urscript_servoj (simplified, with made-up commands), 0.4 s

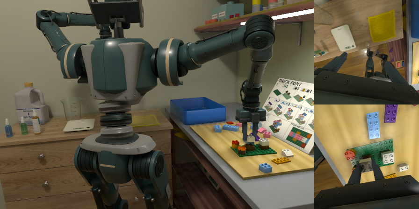R joints 45 118 -89 123 -94 46 -18, 174 -503 76, -1 1 -100, 42 -91 -1, 30. L joints -20 134 40 108 132 -88 41, 380 260 402, 0 0 -100, 0 -100 0, 110. Torso joints 446. Base. Camera -897 -471 465, 92 32 -23, 32 -95 -4
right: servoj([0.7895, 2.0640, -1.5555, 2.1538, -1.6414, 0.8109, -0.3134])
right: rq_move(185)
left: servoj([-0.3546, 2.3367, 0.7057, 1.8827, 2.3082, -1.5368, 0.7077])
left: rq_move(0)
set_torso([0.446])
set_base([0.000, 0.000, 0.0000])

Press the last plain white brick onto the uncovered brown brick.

right: servoj([0.7832, 2.0481, -1.5661, 2.1457, -1.6586, 0.7988, -0.2988])
right: rq_move(254)
set_base([0.000, 0.000, -0.0002])
